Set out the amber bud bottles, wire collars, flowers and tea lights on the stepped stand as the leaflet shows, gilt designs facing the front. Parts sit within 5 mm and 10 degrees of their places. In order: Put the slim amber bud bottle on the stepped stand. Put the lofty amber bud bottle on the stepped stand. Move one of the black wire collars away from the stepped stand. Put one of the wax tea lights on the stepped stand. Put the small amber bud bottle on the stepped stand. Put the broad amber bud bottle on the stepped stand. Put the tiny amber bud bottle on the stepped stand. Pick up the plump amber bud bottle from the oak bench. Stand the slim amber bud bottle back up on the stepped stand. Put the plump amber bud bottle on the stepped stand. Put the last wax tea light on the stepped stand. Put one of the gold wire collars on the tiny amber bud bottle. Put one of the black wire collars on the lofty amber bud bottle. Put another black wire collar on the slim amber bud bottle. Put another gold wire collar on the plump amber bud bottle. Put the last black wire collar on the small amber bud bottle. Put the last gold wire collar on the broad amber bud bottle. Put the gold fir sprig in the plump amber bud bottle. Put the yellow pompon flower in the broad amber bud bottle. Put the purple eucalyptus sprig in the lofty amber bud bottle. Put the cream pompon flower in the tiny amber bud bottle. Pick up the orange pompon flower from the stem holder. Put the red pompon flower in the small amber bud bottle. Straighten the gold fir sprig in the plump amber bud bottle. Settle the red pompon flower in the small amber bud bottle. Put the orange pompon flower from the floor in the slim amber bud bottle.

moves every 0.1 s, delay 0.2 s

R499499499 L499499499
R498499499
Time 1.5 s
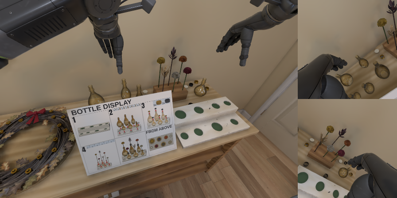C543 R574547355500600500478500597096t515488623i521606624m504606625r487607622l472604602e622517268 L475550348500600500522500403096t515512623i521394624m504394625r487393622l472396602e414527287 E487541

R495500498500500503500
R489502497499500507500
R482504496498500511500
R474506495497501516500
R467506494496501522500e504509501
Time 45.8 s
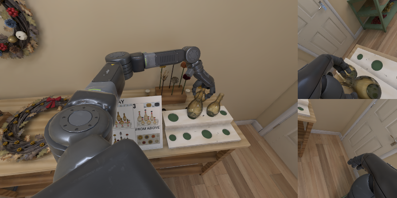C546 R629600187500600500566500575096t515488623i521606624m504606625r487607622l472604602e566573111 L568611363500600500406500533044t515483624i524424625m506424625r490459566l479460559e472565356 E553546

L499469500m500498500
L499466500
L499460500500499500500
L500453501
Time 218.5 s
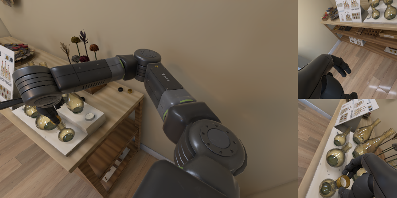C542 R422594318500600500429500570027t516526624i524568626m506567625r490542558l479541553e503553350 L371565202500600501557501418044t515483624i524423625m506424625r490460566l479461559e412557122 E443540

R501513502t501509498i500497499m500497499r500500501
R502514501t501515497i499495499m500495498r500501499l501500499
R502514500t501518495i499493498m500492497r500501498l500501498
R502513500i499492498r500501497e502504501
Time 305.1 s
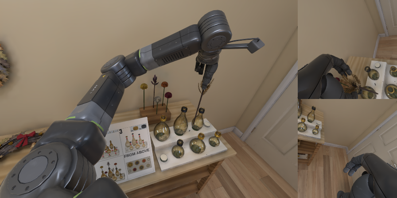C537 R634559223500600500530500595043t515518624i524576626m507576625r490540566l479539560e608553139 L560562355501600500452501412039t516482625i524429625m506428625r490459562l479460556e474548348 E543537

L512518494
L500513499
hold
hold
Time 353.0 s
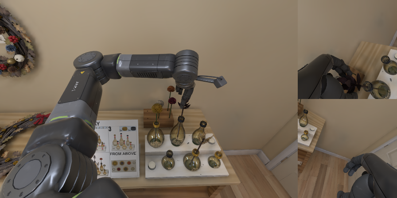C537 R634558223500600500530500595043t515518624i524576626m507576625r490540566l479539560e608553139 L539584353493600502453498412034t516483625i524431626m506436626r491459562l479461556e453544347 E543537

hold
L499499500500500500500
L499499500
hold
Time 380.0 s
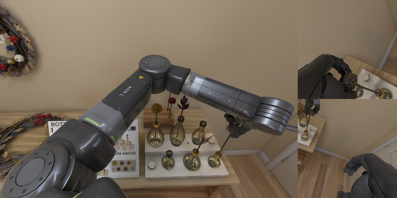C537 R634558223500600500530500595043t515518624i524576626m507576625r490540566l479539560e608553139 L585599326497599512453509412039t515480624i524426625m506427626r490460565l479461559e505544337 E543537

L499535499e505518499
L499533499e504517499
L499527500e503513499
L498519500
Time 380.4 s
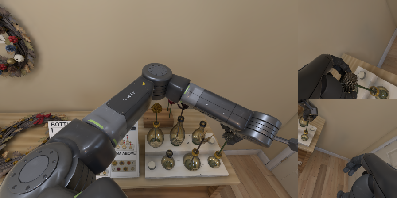C537 R634558223500600500530500595043t515518624i524576626m507576625r490540566l479539560e608553139 L585612326497599512453509412039t515480624i524426625m506426626r490460565l479461559e506551337 E543537

L499511500
hold
L498501500
hold
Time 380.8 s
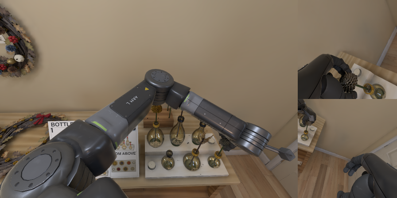C537 R634558223500600500530500595043t515518624i524576626m507576625r490540566l479539560e608553139 L585620326497599512453509412039t515480624i524426625m506426626r490460565l479461559e507556336 E543537

hold
L499500500
L499501500
L499502500
L498502501
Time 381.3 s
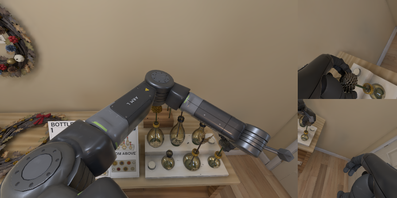C537 R634558223500600500530500595043t515518624i524576626m507576625r490540566l479539560e608553139 L585621326497599512453509412039t515480624i524426625m506426626r490460565l479461559e507556336 E543537

L498501501499500499500
L497499502
L497499502499500499500
L497499501499500499500t500499500
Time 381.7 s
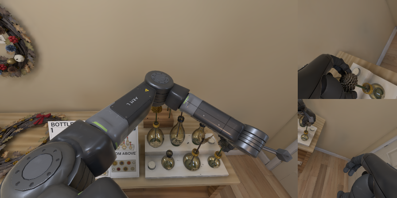C537 R634558223500600500530500595043t515518624i524576626m507576625r490540566l479539560e608553139 L585622326498599511453509412039t515480624i524426625m506427626r490460565l479461559e507557337 E543537

Li500501500
Lt500501500i500499500m500499500
Lt500501500i500498500m500498500
Lt500502500i500497500m500497500
Lt500503500i500497500m500497500
Lt500506500i500495500m500494500
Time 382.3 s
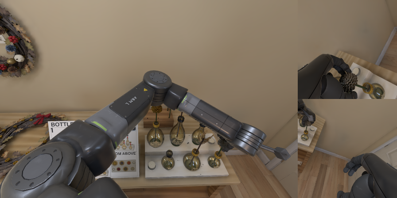C537 R634558223500600500530500595043t515518624i524576626m507576625r490540566l479539560e608553139 L584622326499599510453509412041t515481625i524425625m506425626r490460565l479461559e505557337 E543537

L498499501r500500501
hold
Lm500499499l500500501
L499499500i500499500
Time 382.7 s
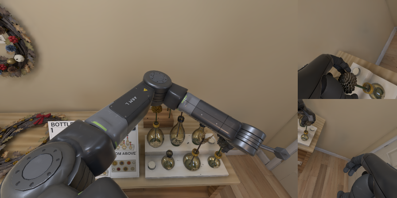C537 R634558223500600500530500595043t515518624i524576626m507576625r490540566l479539560e608553139 L584622326499599510453508412052t515487625i524420625m506419626r491460565l479461559e505557337 E543537

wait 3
L499488500t500505500i500495500m500495500
L498477500
L498468501
L496469504e493481503
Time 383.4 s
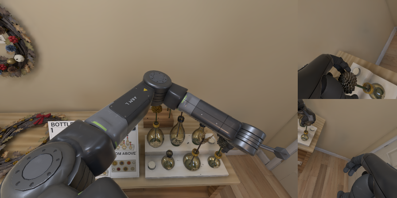C537 R634558223500600500530500595043t515518624i524576626m507576625r490540566l479539560e608553139 L584621326499599510453508412055t515488625i524418625m506418625r491460566l479461560e505556337 E543537

L489474519499502500500e481482509
L481483536499503500500
L474490549498504500500
L473491551498504499500
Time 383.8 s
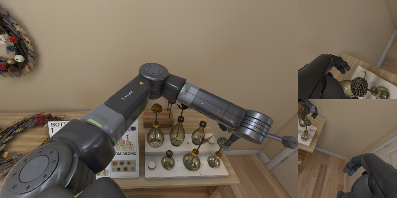C537 R634558223500600500530500595043t515518624i524576626m507576625r490540566l479539560e608553139 L583610329499599510452508413063t515492625i524414625m506414625r491460566l479461560e501550339 E543537

L473492551498504500500e458498513
L474492550499504500500e459497510
L474491549499504500500e463496507
L473491550499504500500
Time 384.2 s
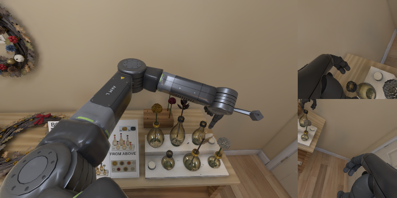C537 R634558223500600500530500595043t515518624i524576626m507576625r490540566l479539560e608553139 L573606349500600507448506415063t515492625i524414625m506414625r491460566l479461560e484549346 E543537

L474492550498504500500
L473492551498504499500
L473492551498504499500
L473491551499504500500e479499500
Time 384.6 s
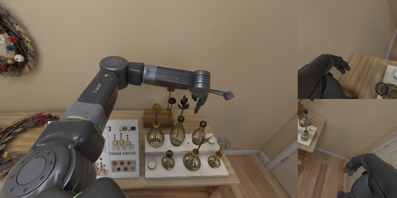C537 R634558223500600500530500595043t515518624i524576626m507576625r490540566l479539560e608553139 L563603369500600505443504418063t515492625i524414625m506414625r491460566l479461560e469548349 E543537

L474491551499504500500e486499500
L474491551499504500500e490501500
L474492549499504500500e494502500
L473492550499504500500
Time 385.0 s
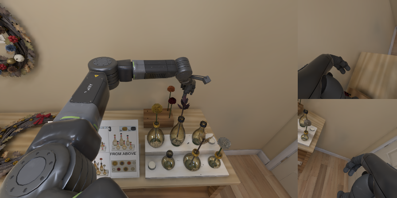C537 R634558223500600500530500595043t515518624i524576626m507576625r490540566l479539560e608553139 L553600390500600503438502422063t515492625i524414625m506414625r491460566l479461560e461549348 E543537

L475492548499504500500
L477494545499504500500
L482500534499503500500
L488506521500502500500
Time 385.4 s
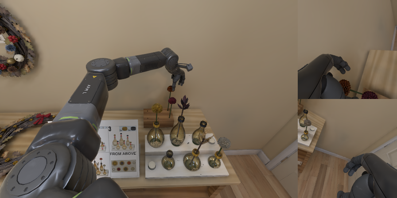C537 R634558223500600500530500595043t515518624i524576626m507576625r490540566l479539560e608553139 L542596410500600501434500425063t515492625i524414625m506414625r491460566l479461560e460550349 E543537

L494507508
L498502502
hold
hold
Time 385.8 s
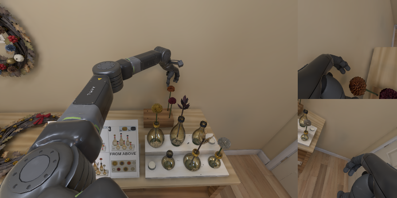C537 R634558223500600500530500595043t515518624i524576626m507576625r490540566l479539560e608553139 L537598420500600499431499427063t515492625i524414625m506414625r491460566l479461560e464552349 E543537

hold
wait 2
L499499499
hold
hold
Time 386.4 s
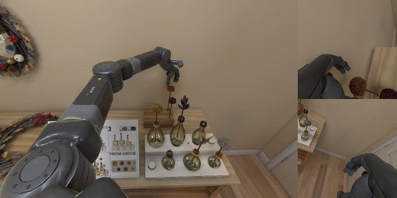C537 R634558223500600500530500595043t515518624i524576626m507576625r490540566l479539560e608553139 L537598420500600500431500427063t515492625i524414625m506414625r491460566l479461560e464553349 E543537

hold
L500506499
L500514498
L499521498
L499521499
L499519500
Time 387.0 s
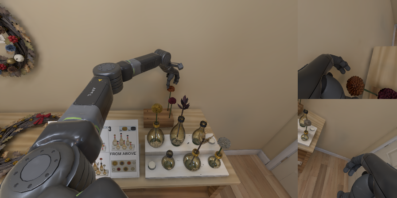C537 R634558223500600500530500595043t515518624i524576626m507576625r490540566l479539560e608553139 L538602419500600500431500427063t515492625i524414625m506414625r491460566l479461560e464554349 E543537

L499515500
L499509500
hold
hold
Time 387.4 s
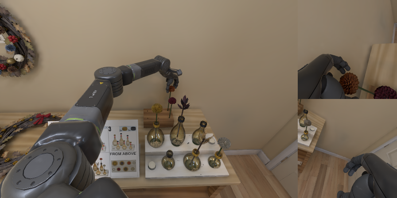C537 R634558223500600500530500595043t515518624i524576626m507576625r490540566l479539560e608553139 L538610419500600500431500427063t515492625i524414625m506414625r491460566l479461560e464557349 E543537

Lt500497500i500503500m500503500
Lt500491500i500509500m500508500
Lt500496500i500502500m500501500
Lt501484498i499507499m500507499r500500498l500499498
Lt500498500i500503500m500503500r499500500l500499500
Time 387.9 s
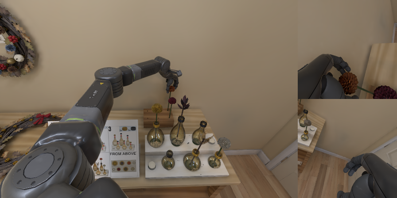C537 R634558223500600500530500595043t515518624i524576626m507576625r490540566l479539560e608553139 L538610419500600500431500427053t515487625i524420625m506419625r491460566l479461560e464558349 E543537

Lt500497500i500505500m500505500
Lt500503501i500499501m500504501r500500501l500500501
Lt501486498i499506500m500505499r500500499l501500499
Lt502472493i499513498m500511497r500500497l501500497
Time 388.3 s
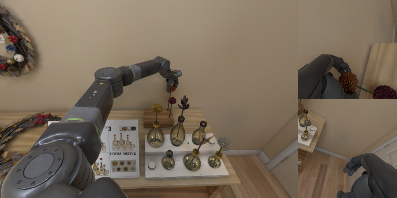C537 R634558223500600500530500595043t515518624i524576626m507576625r490540566l479539560e608553139 L538610419500600500431500427045t515483624i524423625m506423625r490460566l478460559e464558349 E543537

Lt503463488i499519496m500516495
Lt502472492i499515497m500512496r500500497l501500497
Lt502480495i499512498m499509498r500500497
Lt501488498i499508499m499506499l500500498
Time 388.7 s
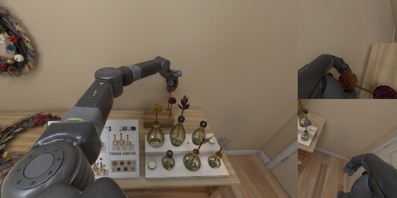C537 R634558223500600500530500595043t515518624i524576626m507576625r490540566l479539560e608553139 L538610419500600500431500427037t515478624i524425625m507426625r490460563l479460557e464558349 E543537

Lt500493499i499506499m500503500r500500497l500500498
Lt500496500i500503500m500501500l500500498
Lt500498500i500502500r500499497l500499498
L499493499t500499500i500501500m500499500r500499499e499493500
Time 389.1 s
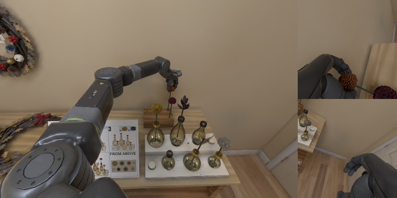C537 R634558223500600500530500595043t515518624i524576626m507576625r490540566l479539560e608553139 L538610419500600500431500427035t515477624i523427625m506427625r490460560l479460554e464558349 E543537

L499483499t500501500r500498500l500499500
L499472499500500499500i500500499r500499502l500500502
L499468499t500501500m500499500r500500503l500501503
L499467500t500499500i500502500m500501500r500501503
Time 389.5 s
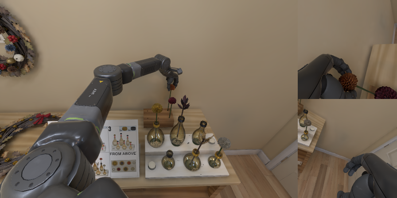C537 R634558223500600500530500595043t515518624i524576626m507576625r490540566l479539560e608553139 L538606419500600500431500427037t515478624i524427626m506426625r490459559l478459553e464556349 E543537

L499466500i500502500r500501503l501501502
L501467498l501500502
L505467496i500501500r500500502
L516468492
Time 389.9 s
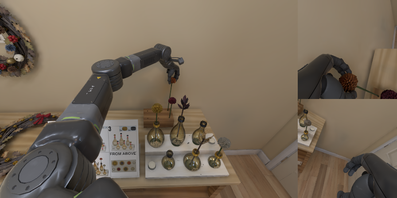C537 R634558223500600500530500595043t515518624i524576626m507576625r490540566l479539560e608553139 L538593419501600500431500427037t515479624i524427625m506426625r490460562l479461556e464551349 E543537

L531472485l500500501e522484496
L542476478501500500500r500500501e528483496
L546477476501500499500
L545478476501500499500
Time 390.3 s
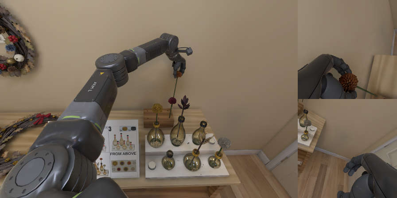C537 R634558223500600500530500595043t515518624i524576626m507576625r490540566l479539560e608553139 L547582415501600500431500427037t515479624i524427625m506427625r490459564l479460558e470546348 E543537

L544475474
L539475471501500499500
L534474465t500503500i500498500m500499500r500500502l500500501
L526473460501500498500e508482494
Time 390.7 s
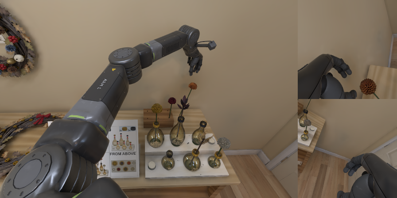C537 R634558223500600500530500595043t515518624i524576626m507576625r490540566l479539560e608553139 L565572405502600501431502427036t515478624i524428625m506427625r490459564l479460558e482540345 E543537

L517473455e498480495
L507473453l500501501e488480496
L499475451500500499500
L493475450501500499500
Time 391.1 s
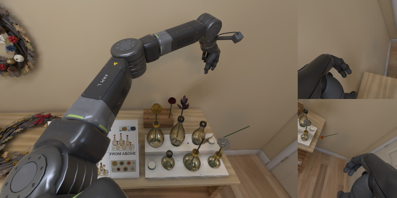C537 R634558223500600500530500595043t515518624i524576626m507576625r490540566l479539560e608553139 L575562389504600502431504427040t515481624i524426625m506426625r490459566l479460559e485533342 E543537

L488477450
L486477450500500499500
L486478451
L488484459e489486495
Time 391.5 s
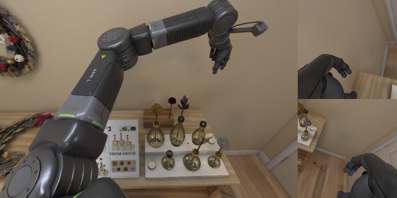C537 R634558223500600500530500595043t515518624i524576626m507576625r490540566l479539560e608553139 L573552368505600504432506427040t515481624i524426625m506426625r490459566l478461560e478527342 E543537

L491495471
L495503485
hold
hold
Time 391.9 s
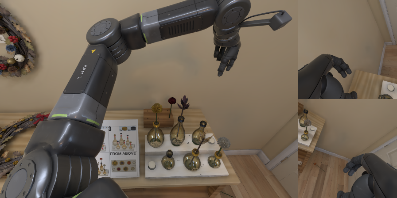C537 R634558223500600500530500595043t515518624i524576626m507576625r490540566l479539560e608553139 L570548354505600504432507427040t515481624i524426625m506426625r490459566l478461560e473521341 E543537

hold
hold
L493508508500504500500t500503500i500497500m500497500
L486518517500509500500t500508500i500492500m500491500
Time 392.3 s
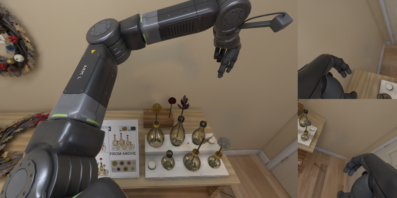C537 R634558223500600500530500595043t515518624i524576626m507576625r490540566l479539560e608553139 L569548353505600503432506427040t515481624i524426625m506426625r490459566l478461560e473521340 E543537

L479530529500513501500t500511500i500489500m500489500
L476535535500515501500
L474539538500517501500e471529510
L474539537499517501500e473527507
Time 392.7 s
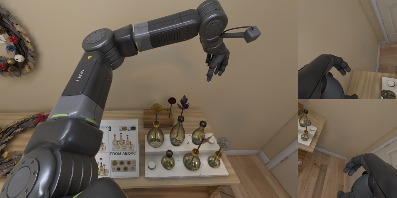C537 R634558223500600500530500595043t515518624i524576626m507576625r490540566l479539560e608553139 L564557361504600503423505437058t515489624i524417625m506417625r490459566l478461560e467527344 E543537

L474539536499517501500e478528506
L475539536500517501500e481527504
L475539537500518501500e487524503
L475539536500518501500
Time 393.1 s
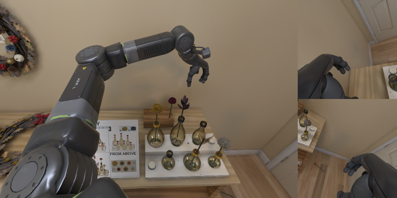C537 R634558223500600500530500595043t515518624i524576626m507576625r490540566l479539560e608553139 L554573376503600501410503457063t515492624i524414625m506415625r490459566l478461560e457539347 E543537

L475539537500518501500
L475540536500517501500
L477541533500516501500
L481541528501514501500
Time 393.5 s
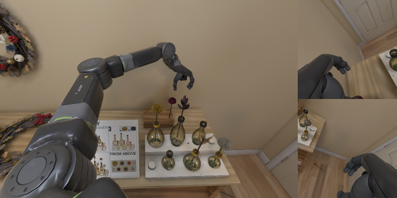C537 R634558223500600500530500595043t515518624i524576626m507576625r490540566l479539560e608553139 L544590391502600500402502481063t515492624i524414625m506415625r490459566l478461560e454549348 E543537

L487536518501509501500
L494527508
L498515501
L499505499500501500500
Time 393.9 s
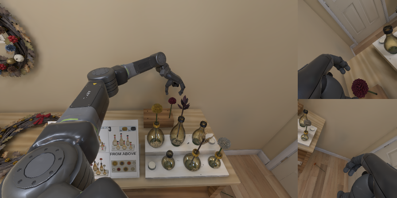C537 R634558223500600500530500595043t515518624i524576626m507576625r490540566l479539560e608553138 L538606400501600500400501497063t515492624i524414625m506415625r490460566l478461560e458558349 E543537

hold
hold
hold
L499506500501499500500
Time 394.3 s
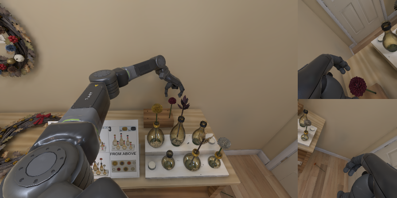C537 R634558223500600500530500595043t515518624i524576626m507576625r490540566l479539560e608553139 L538608401501600500400501498063t515492624i524414625m506415625r490459566l478461560e459560349 E543537

L499514500
L499520499e501505501
L499521499
L500519500
L499516500
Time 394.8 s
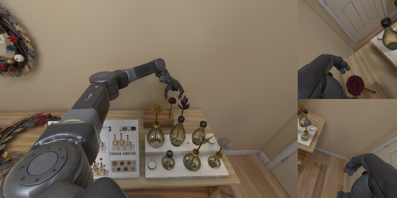C537 R634558223500600500530500595043t515518624i524576626m507576625r490540566l479539560e608553139 L538613401500600500400500497063t515492624i524414625m506415625r490459566l478461560e459562349 E543537

L500508500
L499502499
hold
L499499499500500501500t500496500i500503500m500503500
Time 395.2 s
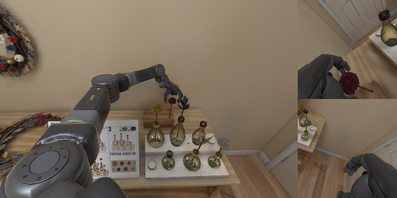C537 R634558223500600500530500595043t515518624i524576626m507576625r490540566l479539560e608553139 L538620401500600500400500497063t515492624i524414625m506415625r490459566l478461560e459565348 E543537

Lt500491500i500509500m500508500
Lt500496500i500502500m500501500
Lt501484498i499507499m500507499r500500498l501499498
Lt500498500i500503500m500503500r499500500l501500500
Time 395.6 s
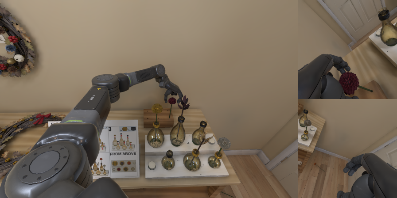C537 R634558223500600500530500595043t515518624i524576626m507576625r490540566l479539560e608553139 L538620401500600500400500497057t515489624i524417625m506417625r490459566l478461560e460565349 E543537

Lt500501500i500505500
Lt500497500i500501500r500500501l500500501
Lt501480497i499507499m500507499r500500498l500499498
Lt503465491i499513498m499513496r500500497l500500497
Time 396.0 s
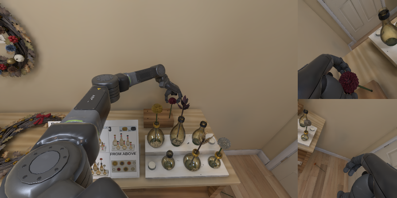C537 R634558223500600500530500595043t515518624i524576626m507576625r490540566l479539560e608553139 L538620401500600500400500497048t515485624i524422625m506422625r490460566l479461559e460564348 E543537

Lt504462488i499518497m499517495l501500497
Lt504466489i499517497r500500497l501500497
Lt503470491i498518497r500500497
Lt503478494i498514497m500511497l500500498
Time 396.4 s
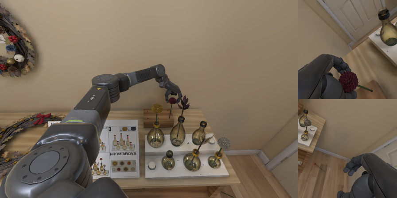C537 R634558223500600500530500595043t515518624i524576626m507576625r490540566l479539560e608553139 L538620401500600500400500497041t515479624i524423625m506424625r490460564l479461557e460565348 E543537

Lt502486497i499509499m500507499r500500497l500500498
Lt503491498i500506499m500503499l500499498
Lt502495500i500504500m500501500r500499497l500499498
L499493500t502499500i500502499m500499500l500499498
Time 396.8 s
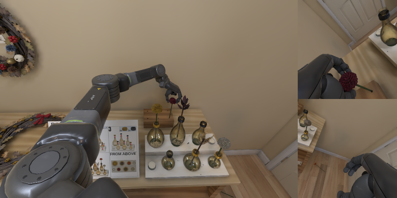C537 R634558223500600500530500595043t515518624i524576626m507576625r490540566l479539560e608553139 L538620401500600500400500497036t514477623i523425625m506427624r490460561l479461554e460564348 E543537

L499483500t501500501i499501500l500499499
L499473500t501501500m500499500r500499500l500500501
L499469499t500499500i500503500m500501500r500499502l501500502
L499467499t500499500i500502500r500500503l501501503
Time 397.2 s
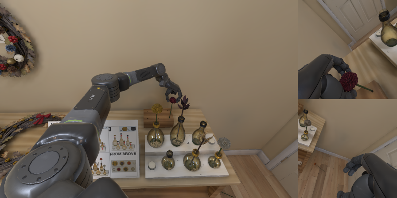C537 R634558223500600500530500595043t515518624i524576626m507576625r490540566l479539560e608553139 L538618401499600500400499497037t516478624i524425625m506426625r490459558l478459552e460563348 E543537

L499467499t500499500m500500501r500501503l501501503
L499465500r500501503l500501503e499483501
L499465500t500499500r500500503
L496462495r500500502l500500502
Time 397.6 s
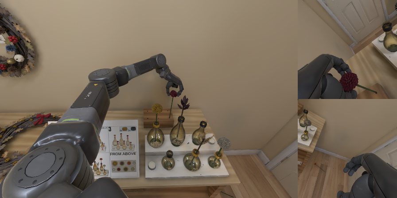C537 R634558223500600500530500595043t515518624i524576626m507576625r490540566l479539560e608553139 L538605401500600500400500497038t515479624i523426625m506426625r490459561l479460555e459559349 E543537

L492459485
L485462473501500499500i500501500r500500501
L479472461t500499500
L476480453e453494490
